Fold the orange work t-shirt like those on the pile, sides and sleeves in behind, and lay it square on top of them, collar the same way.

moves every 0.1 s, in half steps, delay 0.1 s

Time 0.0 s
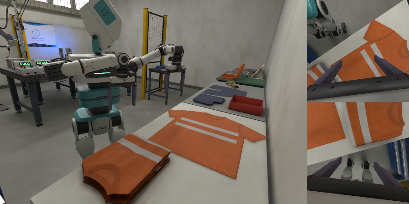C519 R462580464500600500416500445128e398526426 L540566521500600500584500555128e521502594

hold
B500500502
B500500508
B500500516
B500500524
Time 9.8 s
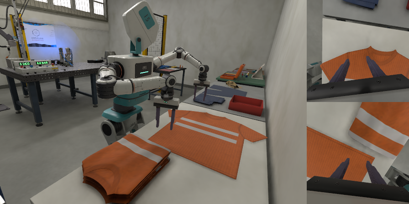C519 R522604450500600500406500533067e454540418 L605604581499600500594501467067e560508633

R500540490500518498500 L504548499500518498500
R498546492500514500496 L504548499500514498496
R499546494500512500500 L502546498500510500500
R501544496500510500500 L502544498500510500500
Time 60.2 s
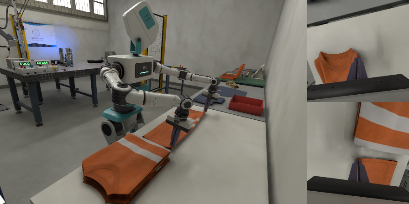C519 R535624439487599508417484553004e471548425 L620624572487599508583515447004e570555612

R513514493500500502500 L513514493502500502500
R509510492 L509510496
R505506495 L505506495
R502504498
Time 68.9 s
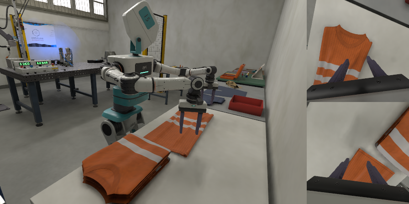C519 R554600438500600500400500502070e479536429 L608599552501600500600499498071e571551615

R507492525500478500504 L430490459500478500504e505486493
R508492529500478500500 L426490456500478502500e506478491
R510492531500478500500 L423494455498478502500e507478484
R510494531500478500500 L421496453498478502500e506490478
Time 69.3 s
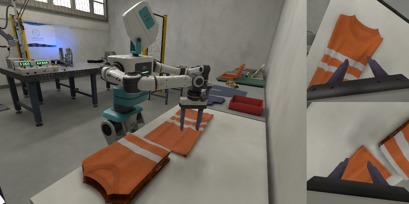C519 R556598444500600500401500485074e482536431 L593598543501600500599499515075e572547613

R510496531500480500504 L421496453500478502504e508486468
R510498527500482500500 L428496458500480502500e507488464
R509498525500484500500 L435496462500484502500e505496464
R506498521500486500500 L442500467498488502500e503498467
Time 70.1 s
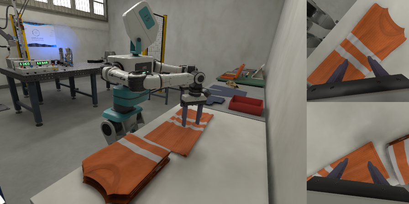C519 R559597453500600500407500462078e486535435 L567597528501600500593499537079e574543601

R500500502500498500500
L500500500
hold
hold
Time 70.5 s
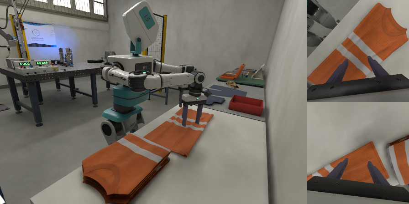C519 R559596454500600500408500461078e486535435 L566597527501600500593499538079e574543600

hold
B500500505
B500500519
L500500502 B500500536
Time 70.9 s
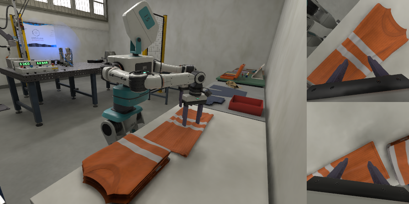C519 R561597456500600500409500459078e489535435 L566597529501600500592499540079e573543603

R503500504 B500500550
L500500502500498500500 B500500555
B500500552
B500500542
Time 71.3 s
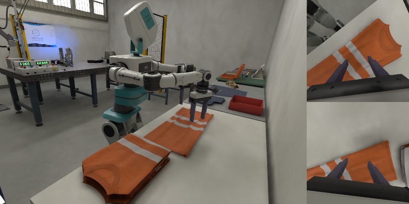C519 R575597475500600500416500445078e507535443 L568597548501600500584499554079e563543621

B500500525
hold
R497500496 L499500496
hold
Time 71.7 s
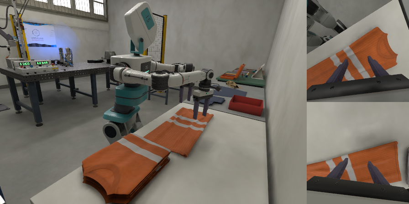C519 R578597480500600500419500442078e512535445 L568597552501600500581499558079e560543626

hold
hold
R503502505500498500500 L492502491500498500500
R504504511500496500500 L482504483500496500500
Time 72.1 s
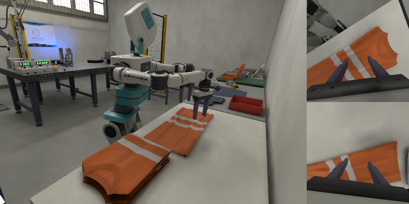C519 R579597480500600500419500441078e512535445 L568597551501600500581499559079e560543625

R508506519500492500500 L472506475500494500500
R512508526500490500500 L464508467500490500500
R515512534500488500500 L457512458500488500500
R518518535500486500500 L449516453500486500500
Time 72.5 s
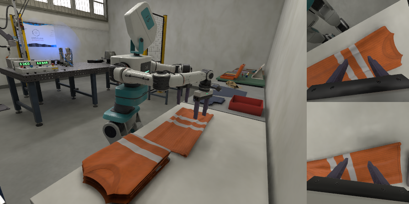C519 R581599486500600500423500436078e515536449 L560599544501600501577499564079e561544618

R518522537500484500500 L447520450498484500500
R516522538500482500500 L449524451498482502500
R515524534500482498500 L454526456498482502500
R514528530500484498500 L459528460500482500500
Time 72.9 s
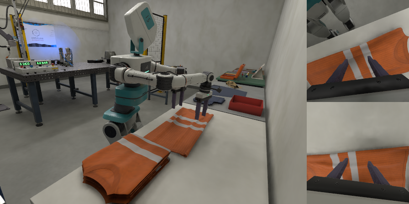C519 R585604493500600500433500426078e519538457 L549604534500600500568500574079e562548607

R511530524500484500500 L464530467500484500500
R510530520500482500500 L470530472498484500500
R508532517500482500500 L477530478498482500500
R504534511500484500500 L485532485500482500500
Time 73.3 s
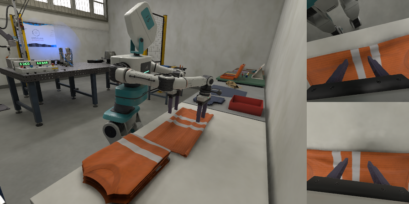C519 R587611498499600500443500418078e521541462 L542611527500600500557500582079e561553599

R503534505500488498500 L492534491500488500500
R502536502500492498500 L498536498498494500500e497512505
R500538500 L500538500498496500500
R500538500 L500538500
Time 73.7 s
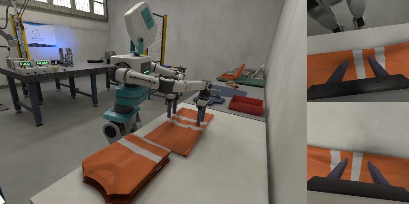C519 R587619499500600500449500414078e521545463 L541619526500600500551500586079e560556599

R500534500 L500534500
R502528500 L500528500
R500522500 L500522502
R500516500 L500516500
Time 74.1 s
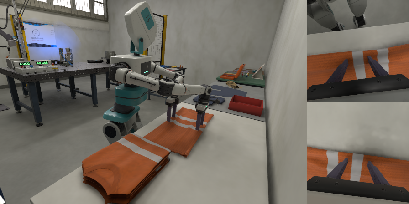C519 R587625499500600500449500414078e521548464 L541625526500600500551500586079e559559599

R500514500 L500514500
R500514500 L500514500
R500514500 L502514500
R500512500 L500512500
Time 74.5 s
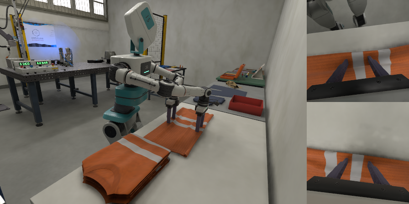C519 R587628499500600500448500414078e521550465 L541628526500600500551500586079e558561599

R500510500 L500510500
R500508500 L500508500
R500508500 L500508500
hold
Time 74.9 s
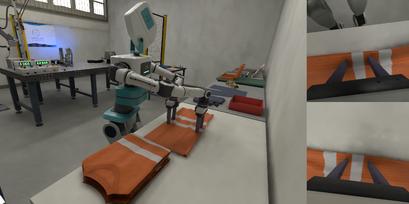C519 R587629499500600500448500414078e521550465 L541630526500600500551500586079e558562599

L500508500
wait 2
R500506500500500502490 L500506500500500502490
R500506500500500502490 L500506500500500502490
R498506500500500500490 L500506500500500500490
hold
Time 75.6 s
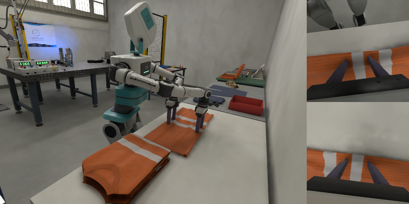C519 R587629499500600500448500414078e521550465 L541630526500600500551500586079e558562599

R500506500
hold
R500506500500500502492 L500506502500500500492
hold
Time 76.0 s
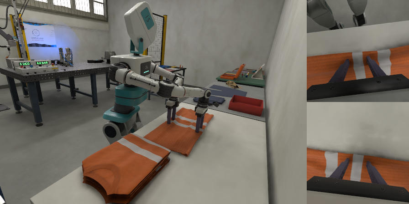C519 R587630499500600500448500414069e521550466 L541629526500600500551500586069e558562599

hold
hold
R500506500500500500503
L500506500500500502503
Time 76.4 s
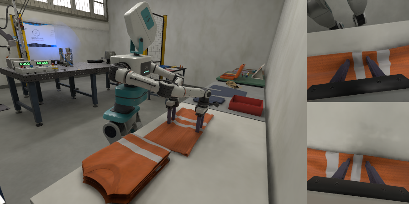C519 R587629499500600500448500414061e521550466 L541629526500600500551500586061e558562599

R500506498500500500494 L500506500500500502493
R500506498500500500490
R500506500500500500490
R500506500500500500490 L500508502500500500504
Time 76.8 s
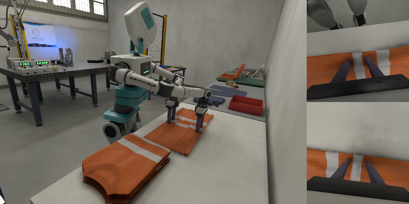C519 R587629499500600500448500414064e521550465 L541629526500600500551500586064e558562599

L500508502500500500490
R500506498500500500503
R500506498500500502494 L500506502500500500492
R500506498500500502490
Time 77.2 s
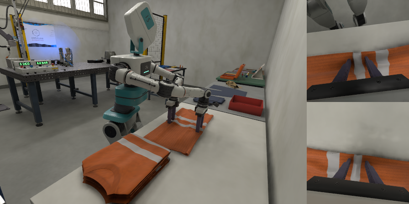C519 R587630499500600500449500414057e521550466 L541630526500600500551500586055e558562600

R500506500500500500490
R500506500500500500490 L500506500502500502503
hold
R500506498500500500503 L500508500500500500500
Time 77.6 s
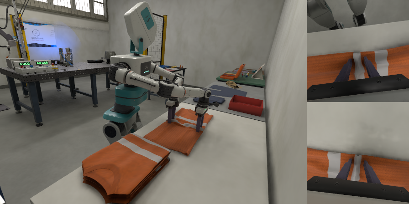C519 R587629499500600500448500414047e521550466 L541629526500600500551500586049e558562599

R500506498500500500494 L500506502500500500490
L500506502500500500490
L500508502500500500490
hold
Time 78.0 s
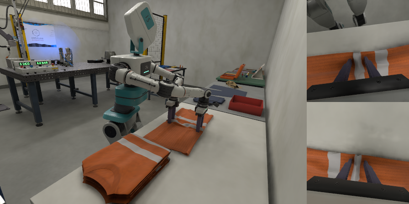C519 R587629499500600500448500414047e521550465 L541630526500600500551500586049e558562599

hold
R500506500
R500506500500500500491 L500506502500500502492
hold
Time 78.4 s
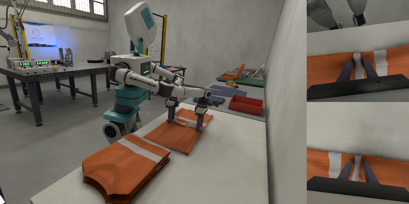C519 R587629499500600500448500414032e521550465 L541629526500600500552500586041e558562600

R500506498500500502503
hold
R500506500500500500500
L498508500500500500503
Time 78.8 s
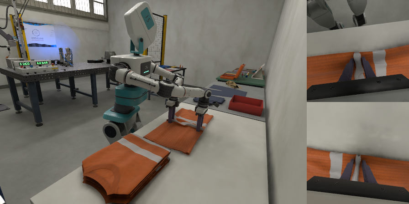C519 R587629499500600500448500414032e521550465 L541629526500600500552500586033e558562600

hold
hold
R500506498500500500490 L500506502502500500490
R500506498500500500490 L500506502502500500490
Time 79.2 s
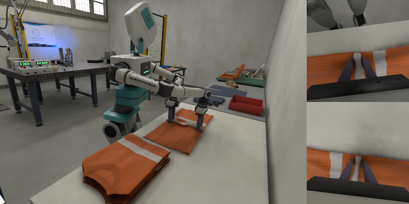C519 R587629499500600500448500414035e521550465 L541629526500600500552500586036e558562599

R500506498500500502490 L500508502500500502490
R500506500500500502503
hold
hold
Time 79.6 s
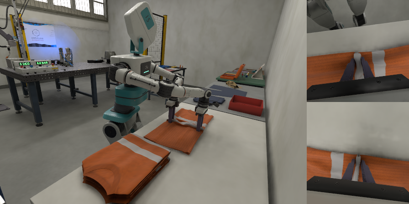C519 R587629499500600500448500414029e521550466 L541630526500600500552500586027e558562600

R500506500500500500490 L500506500500500500492
R500506500500500500490
R500506498500500500490
hold
hold
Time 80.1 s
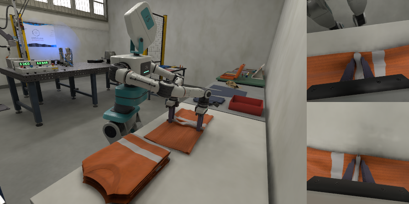C519 R587629499500600500448500414019e521550465 L541629526500600500552500586020e558562599

hold
R500506500500500500493 L500508502500500500492
hold
hold
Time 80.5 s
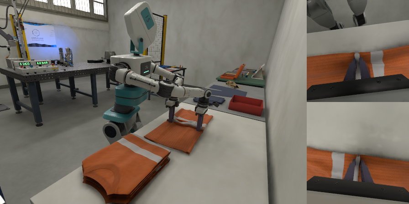C519 R587629499500600500448500414019e521550465 L541629526500600499552501586014e558562600

hold
hold
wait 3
R502502500 L502500500500500500500
hold
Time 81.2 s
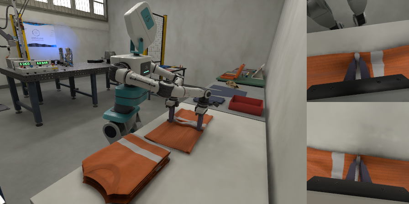C519 R587629499500600500448500414014e521550465 L541629526500600499552501586014e558562600

hold
R500502500 L500504500500500500503
hold
hold
hold
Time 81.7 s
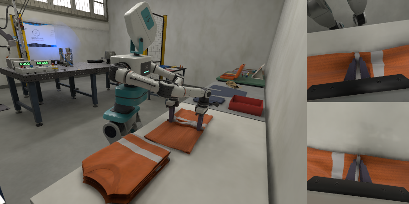C519 R587629499500600500448500414013e521550465 L541629526500600499552501586016e558562600

L500502500500500500497
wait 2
R500504500500500500494 L500504500500500500490
R500506500500500500493 L500506500
R500506500500500500493
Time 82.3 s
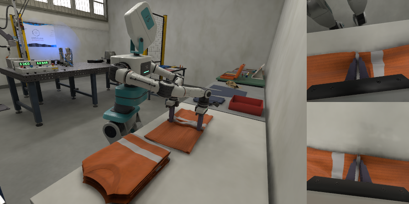C519 R587629499500600500448500414013e521550465 L541629526501600499552501586009e558562600

R500506500500500500495 L500506502
R500508500500500500495
R500508500500500500495
hold
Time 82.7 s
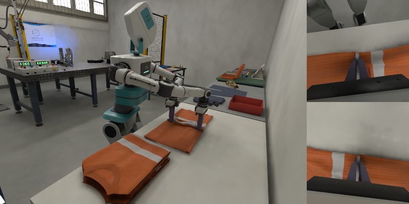C519 R587629499501600500448500414008e521550465 L541629526501600499552501585009e558562600

hold
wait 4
R502504500 L500502502
R502500500 L500498502
R502496500 L500494500
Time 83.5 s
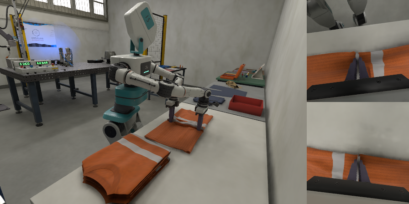C519 R587629499500600500448500414007e521550465 L541629526501600499552501586009e558562600

R500490498 L500488500
R500484498 L498484500
R502482500 L498482500502500502500
R502478500 L498478500
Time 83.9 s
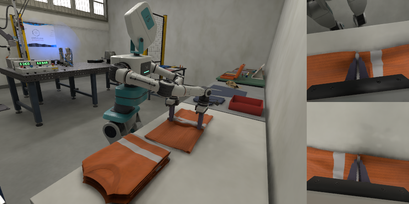C519 R588626499501600500448500414007e521549464 L541626526500600499552500586009e559560599

R502474498 L498474500
R502472498 L498472500
R500470500 L498470500
R500466500 L498468500
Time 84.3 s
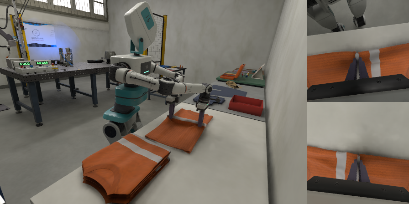C519 R588620499501600500448500414007e521546464 L541620526500600500552500586009e559558599

R502464500 L498466500502498500500
R500462500502500500500 L500462500504500499500
R500460500504500499500 L500460500504500499500
R500460500504500499500 L500460500504500497500e506470489
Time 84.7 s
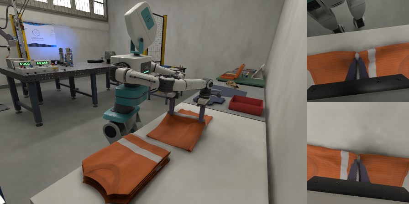C519 R588611499501600501448502414007e521541462 L540611526500600502551498586009e560554597

R500460500504500499500 L500458500504500497500e508456490
R500458500504500497500 L500460502504500497500e508448490
R500460500504500497500 L500460500504500499500e503458487
R500460500504500499500 L498460500506500499500e501458485
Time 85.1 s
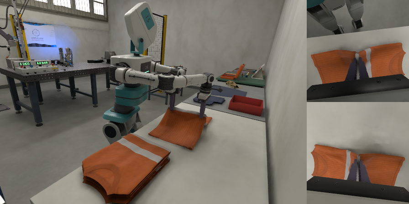C519 R588602499503600504449505414007e520538459 L540602526502600504551495586009e562544595

R500458500504500499500 L500460500e501446487
R498462498504500497500 L500462500504500497500
R500460500504500497500e494494491 L500458500504500497500e498442492
R500458500504500499500e497482495 L500458500504500497500e496444493
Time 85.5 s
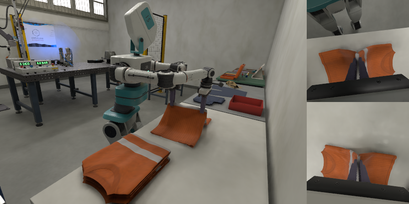C519 R588593499505600507449509415007e519534457 L540593526504600507551492585009e562532592

R500460500504500499500 L500460500504500499500e496464493
R502460500504500497500 L500460500504500499500e494460491
R500460500504500497500 L500460500505500497500e492450493
R498458500504500497500 L498460500e490454492
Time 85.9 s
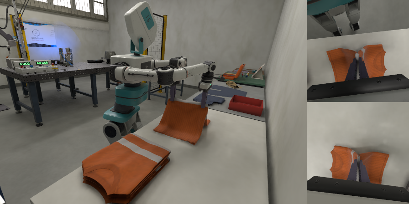C519 R588584499506599510449512415007e519530456 L540584526506599510551488585009e560522591

R500458500504500497500 L500458500504500497500e489454494
R500460502504500499500 L500458502505500497500e487452495
R500460500504500499500 L500460500e486456493
R500460500504500497500 L500460500504500499500e485456495
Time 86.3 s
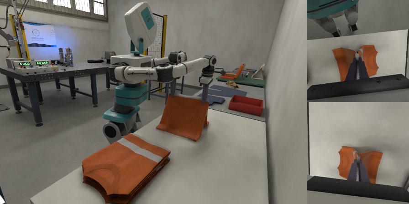C519 R588575499507599513449514415007e518526456 L540575526508599513551485585009e558512589

R500460500505500497500 L500460500504500497500e483454495
R500460500505500497500 L500460500505500497500e482460493
R500460500505500497500 L500460500505500497500e480458492
R500458500505500497500 L500460500505500497500e474452493
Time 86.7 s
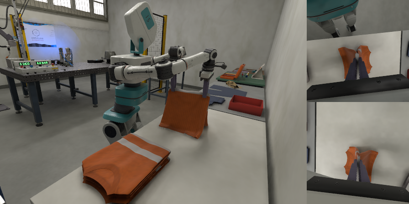C519 R588566499510598516450519416007e517522455 L540566526509598516551481584009e554503588

R500458500507500496500 L500460500507500496500e470450492
R500460500507500496500 L500458500507500496500e469454490
R500460500505500497500 L500458500505500497500e474462491
R500458500505500497500 L500460500505500495500e474464491
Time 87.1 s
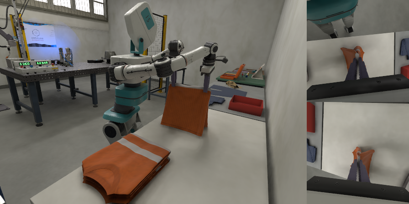C519 R588557499512597521450524417007e516519455 L540557526512597521550476583009e547493586

R500458500507500494500 L500460500507500494500e467460490
R500458500507500494500 L500460500507500496500e463458489
R500460500507500496500 L500460500507500496500e463462491
R500460502505500497500 L500460500505500497500e467472490
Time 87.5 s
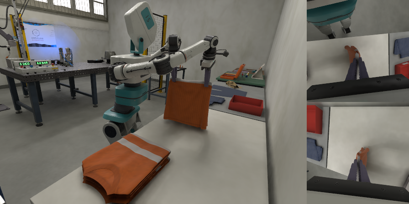C519 R588548498515595526451530418007e515515454 L540548526515596526549471582009e540484584

R500460502505500497500 L500460500505500495500e467474490
R500460500505500497500 L500460500507500494500e465472489
R500462500507500496500 L500462500507500496500e469476488
R500466500507500494500 L500466500505500497500e469480490
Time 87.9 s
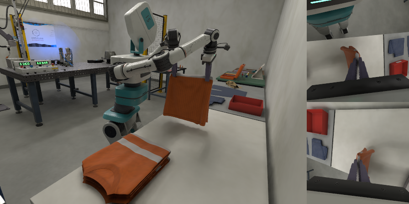C519 R588539499517594530452534419007e514512455 L540539526518594530549466580009e533479581

R500470500 L500468502505500497500e468480492
R500470500504500497500 L500472500505500497500e474484491
R500472500505500497500 L498474500
R500478500 L500478500504500497500
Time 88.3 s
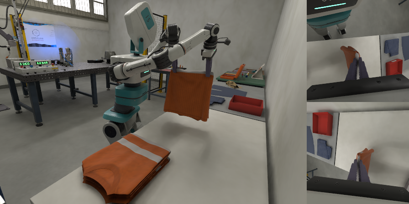C519 R588533499520592533453538420007e513509456 L540533527519593533548462579008e527475579

R500482500504502499500 L500480500504500497500
R500482500 L500482500504500497500
R500484500504500497500 L500486500
R500488500 L500490500502500500500
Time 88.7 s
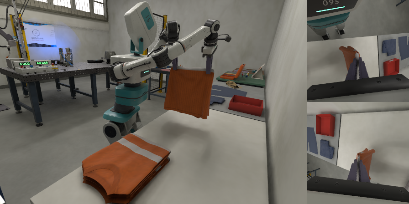C519 R588529499521592535453540422007e513507456 L540529526521592534547460579008e526475578

R500492500 L500492500502500500500
L500496500
L500498500
hold
hold
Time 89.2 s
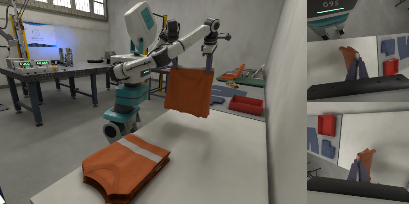C519 R588528499521591535453541422007e513507457 L540528526521591535547459578008e525475577

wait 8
B500500498
B500500492
B500500484
B500500476
